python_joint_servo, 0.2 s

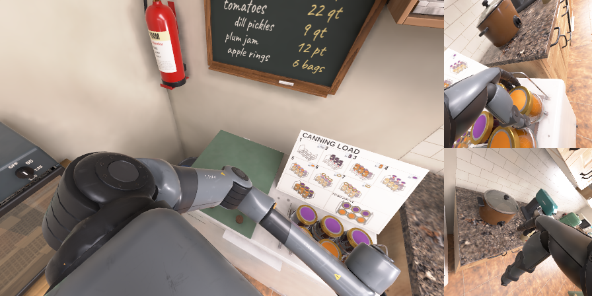R joints 75 134 -76 115 -90 57 -140, 429 -500 443, 2 -1 -100, 82 -57 2, 96, tips 17 -13 122, 29 106 123, 6 107 125, -18 107 121. L joints 49 2 -85 81 13 -63 68, 439 -235 102, 0 1 -100, -83 55 0, 70, tips 15 -4 123, 27 -90 125, 6 -92 124, -14 -43 56. Torso joints 838. Base. Camera 110 50 740, 51 43 -75, 65 -76 0
right.servo_j([1.308, 2.343, -1.327, 2.004, -1.573, 0.995, -2.438])
right.gripper.move(0.096)
right.move_thumb(0.017, -0.013, 0.122)
right.move_index(0.029, 0.106, 0.123)
right.move_middle(0.006, 0.107, 0.125)
right.move_ring(-0.018, 0.107, 0.121)
left.servo_j([0.850, 0.040, -1.476, 1.409, 0.222, -1.107, 1.188])
left.gripper.move(0.070)
left.move_thumb(0.015, -0.004, 0.123)
left.move_index(0.027, -0.090, 0.125)
left.move_middle(0.006, -0.092, 0.124)
left.move_ring(-0.014, -0.043, 0.056)
torso.move(0.838)
base.move(0.000, 0.000, 0.000)

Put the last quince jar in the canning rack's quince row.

left.servo_j([0.850, 0.041, -1.476, 1.409, 0.223, -1.106, 1.187])
left.gripper.move(0.081)
left.move_thumb(0.016, 0.001, 0.123)
left.move_index(0.028, -0.095, 0.125)
left.move_middle(0.006, -0.097, 0.124)
left.move_ring(-0.014, -0.042, 0.061)
